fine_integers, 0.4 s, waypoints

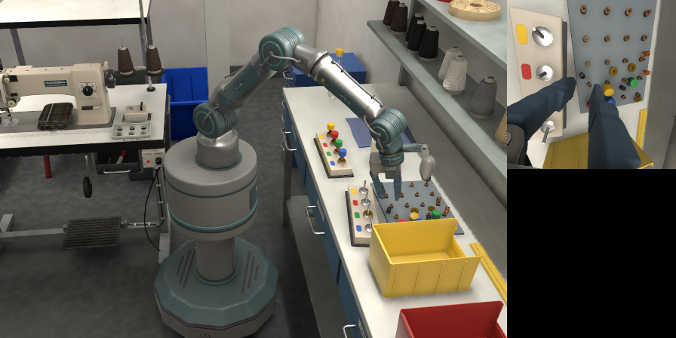R 620 -294 92, 23 11 -97, 96 -16 21, 27. Camera 357 -1580 1025, -10 82 -56, 99 12 0
61969,-29434,9217,23084,19928,3760,2723

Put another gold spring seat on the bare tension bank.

69020,-25471,6596,17860,25414,4079,2723
